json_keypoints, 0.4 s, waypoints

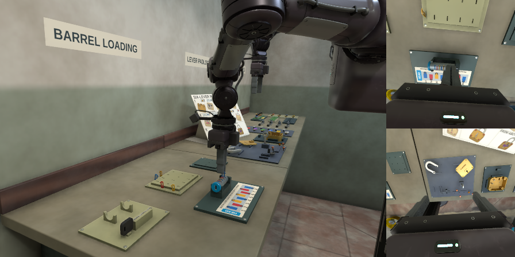R 417 -316 287, 0 0 -100, 0 -100 0, 110. L 402 193 74, 0 0 -100, -2 -100 0, 1. Base. Camera 185 856 325, 42 -89 -19, -90 -43 3
{"right": {"points": [417.0, -316.2, 406.5, 416.8, -251.0, 286.6, 416.8, -381.0, 286.4]}, "left": {"points": [403.0, 192.6, 193.9, 402.2, 182.0, 73.9, 402.6, 203.3, 73.9]}, "base": [0.0, 0.0, 0.000]}

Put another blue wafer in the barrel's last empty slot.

{"right": {"points": [417.2, -316.1, 406.4, 417.1, -251.0, 286.4, 417.1, -381.0, 286.3]}, "left": {"points": [402.9, 192.4, 187.7, 402.0, 174.4, 67.7, 402.6, 210.7, 67.8]}}
